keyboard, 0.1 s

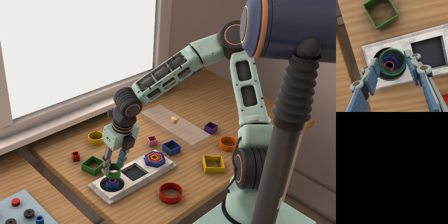R -122 882 1084, -17 97 18, 71 -1 70, 49. Base. Camera 970, 3 52 85, 100 -7 0

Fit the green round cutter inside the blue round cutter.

> f1 s5 x3
